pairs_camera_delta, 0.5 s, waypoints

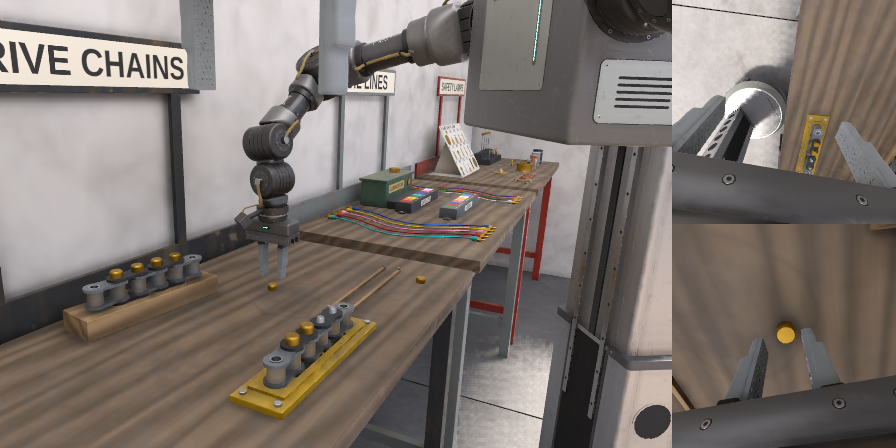R -141 106 1157, -3 97 25, -89 -14 43, 35. L -52 -104 362, -2 97 25, -83 -16 53, 110. Base. Camera 440, 3 -97 -25

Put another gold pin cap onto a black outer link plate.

R: position x=-1 y=+26 z=+9 rotation rx=+0.1 ry=+0.5 rz=+0.1 | L: position x=+0 y=+0 z=+0 | base forward=+0 left=+0 turn_left=+0.0
